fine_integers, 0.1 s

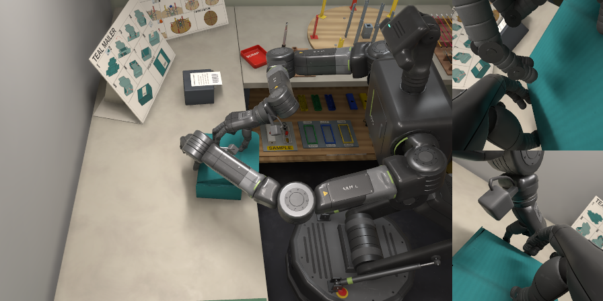R 536 1 895, 25 7 -97, 97 -6 24, 59, tips 15 10 124, 24 83 125, 6 84 125, -10 40 66, -22 39 59. L 644 0 822, 15 -4 -99, -6 100 -5, 43, tips 15 -18 124, 23 -76 126, 6 -75 125, -10 -40 66, -21 -39 60. Base. Camera 572 926 1922, -2 -66 -75, -100 0 2
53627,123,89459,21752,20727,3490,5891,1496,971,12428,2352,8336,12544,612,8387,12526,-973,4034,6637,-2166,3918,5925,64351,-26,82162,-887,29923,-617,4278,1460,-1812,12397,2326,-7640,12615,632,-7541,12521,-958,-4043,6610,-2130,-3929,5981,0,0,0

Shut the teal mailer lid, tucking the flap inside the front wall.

54058,-16,89106,21147,20670,5484,2975,1648,3361,12080,2252,7215,12394,612,7268,12276,-973,4035,6389,-2068,3918,5626,64354,-35,82152,-882,29922,-606,4233,1444,-1812,12399,2341,-7541,12599,625,-7535,12514,-960,-4047,6586,-2145,-3957,5906,-2,-5,1
